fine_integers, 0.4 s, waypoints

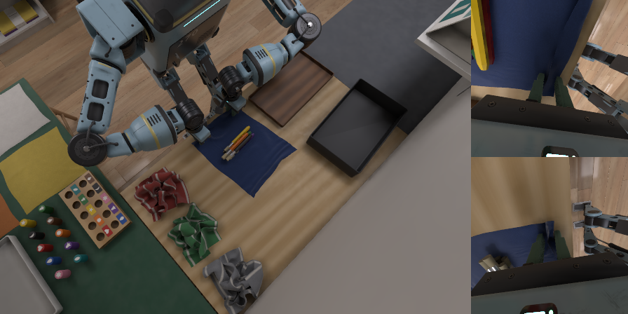R 323 -231 13, 2 0 -100, -100 -3 -2, 21. L 321 -54 13, -1 -1 -100, -100 -4 1, 22. Base. Camera 721 -421 1004, -23 23 -94, 70 71 0
32338,-23125,1280,-22490,21756,-252,2113,32118,-5363,1329,22536,-21689,47,2245,0,0,0

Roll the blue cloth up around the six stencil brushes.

32234,-23124,1086,-22520,21767,-209,1551,32130,-5338,1138,22484,-21645,-51,1672,2,2,-1
